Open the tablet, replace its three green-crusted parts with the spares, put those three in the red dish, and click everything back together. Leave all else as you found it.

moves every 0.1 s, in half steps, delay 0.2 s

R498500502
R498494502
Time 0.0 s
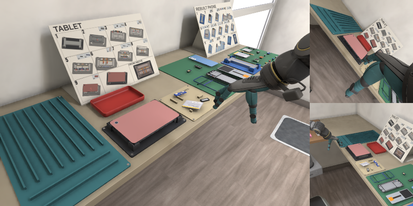C534 R556576354500600500420500560081t513490603i518589604m503590605e576530263

R498482502e500482500
R500464502e500464500
R500446502e500450500
R500438502e500446500
R498436502e500446500
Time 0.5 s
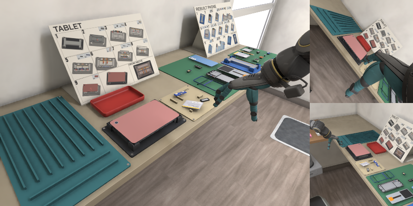C534 R556573354500600500420500560081t513490603i518589604m503590605e576528263

R498442502e500446500
R498446502e500446500
R500454502e500446500
R500466502e500454500
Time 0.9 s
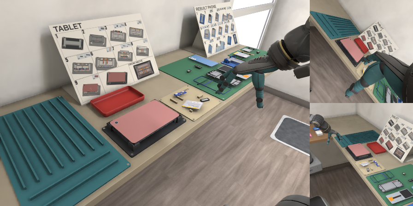C534 R556563354500600500420500560081t513490603i518589604m503590605e576519263

hold
hold
hold
R498500500
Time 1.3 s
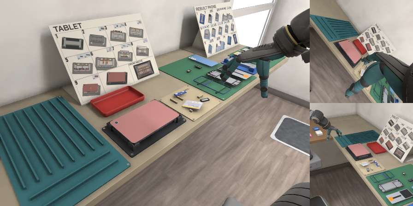C534 R556556354500600500420500560081t513490603i518589604m503590605e576511263

hold
hold
B500499499
B499490491
B497475477
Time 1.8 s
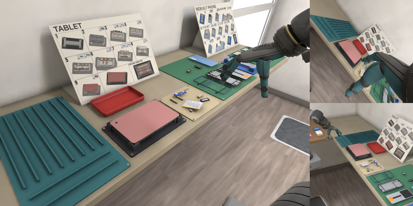C534 R556556354500600500420500560081t513490603i518589604m503590605e576511263

B496462463
B495455457
B495457459
B496467468
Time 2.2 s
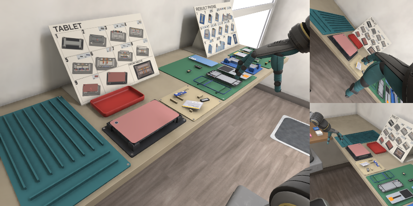C534 R574556366500600500426500568081t513490603i518589604m503590605e585511273

B498483483
hold
hold
hold
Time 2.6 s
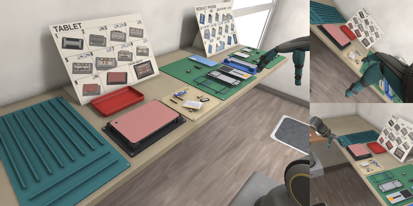C534 R586557372500600500431500572081t513490603i518589604m503590605e592511278

hold
hold
hold
R479498519495486484500t500504501i500496501m500496500
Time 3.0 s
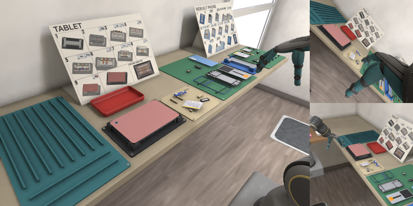C534 R586556372500600500431500572081t513490603i518589604m503590605e592511278

R458500538492470468500t500510501i500490501m500490500
R431508559484454455500t500511501i500488501m500488500
R413522568480442453500t500513500i500488500m500488500
R392542571476432459500t500511500i500489500m500488500
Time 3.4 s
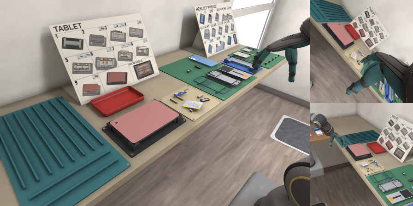C534 R581556376514599497423513562070t513498605i518579606m503581605e589508286

R379562568472426467500t500511500i500489500m500488500
R371578560467424478500t500512500i500489500m500488500
R369590550464424490500t500507500i500497500m500499500
R370596538464426504500t501522495i500488497m500494498
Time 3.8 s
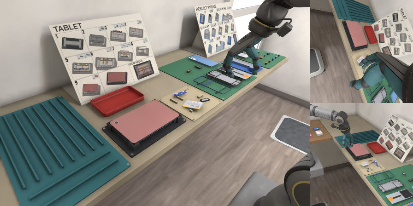C534 R563565387537592492410538523042t513511605i518566606m503566605e575507310

R373600528463428516500t500501500i500498500m500497500
R375596516460430532500t501507499i500492499m500495500
R377590508460432546500t500493502i500503501m500499501
R388576507461438560500
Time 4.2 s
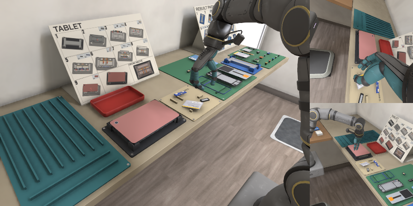C534 R544579392538592489409536481026t513522603i518559605m503562605e563513327

R402560507462448572500
R423540512466460582500
R445522521470472589500
R472508533476484591500
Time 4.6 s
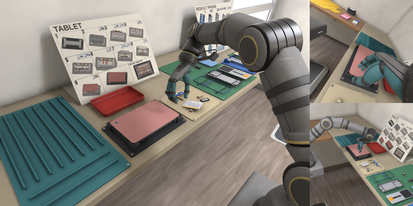C534 R524591393512596476416497445031t513518605i518561605m503562605e556528345

R492500540480494589500
R504496532487500563500
R507496520492502536500
hold
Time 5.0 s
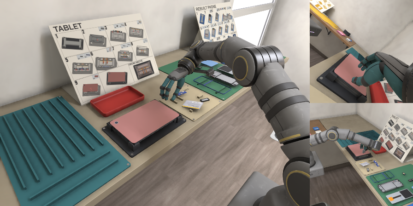C534 R517593397468587462436451441032t513517605i518561605m503562605e562545358

hold
hold
hold
R490508494
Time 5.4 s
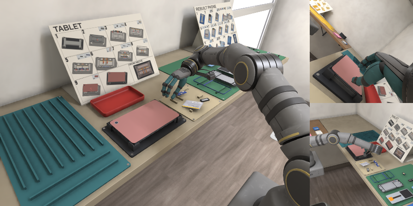C534 R518592399460583460441444442032t513517605i518561605m503562605e565550361

R481518489
R481532487
R486540491500502502500
R492536494
R494526494
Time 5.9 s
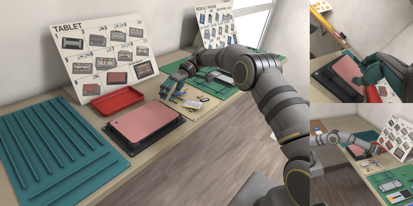C534 R515596397460582460441443443032t513517605i518561605m503562605e563550360

R492514492
R490506492
R488500489
R488500489
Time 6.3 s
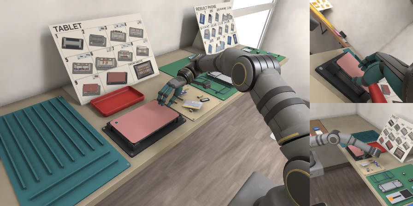C534 R514600396458582461441443443032t513517605i518561605m503562605e563550360

R490496492t500503499
R492494494
R494492496t500506499
R494490496t500508499
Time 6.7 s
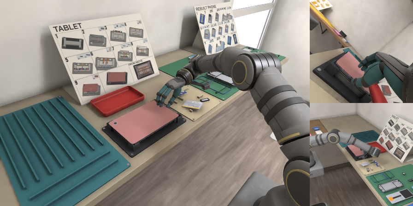C534 R513600395459582461440443443037t513512605i518561605m503562605e563549360

R496490496t500510499
R496490496t500509499
R494488494t501510499
R490482492t501511499
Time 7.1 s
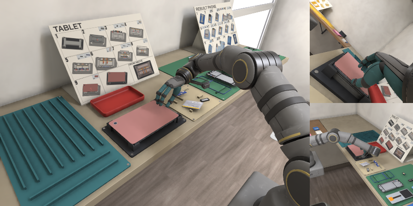C534 R513599395459582461440443443036t512513604i518561605m503562605e563548359

R490478492t501512499
R498476498t500500501
R502480502t500495501
hold
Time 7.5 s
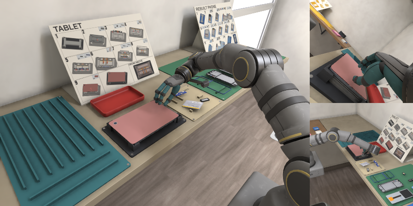C534 R512597394459582461441443443027t513522604i518561605m503562605e562546359

hold
hold
hold
R489498487513500487500
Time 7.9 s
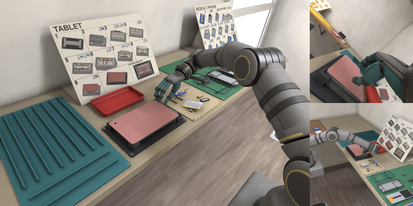C534 R512594394459582461441443443031t513518605i518561605m503562605e563545358

R475496475525500475500
R460496458536498462500
R452500450542498454500
R450508448546500450500
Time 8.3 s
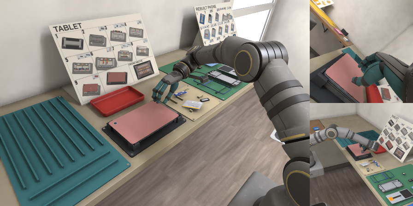C534 R510594392466588468436453439032t513517605i518561605m503562605e561541356

R456516452548500450500
R466524464546500454500
R477526477540500462500e465468440
R489524487527500473500
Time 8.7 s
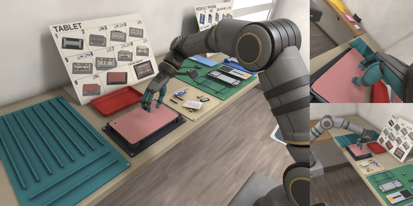C534 R503597385493599492428489431032t513517605i518561605m503562605e554528343

R494520494
R500518500
R500516500
R498512498
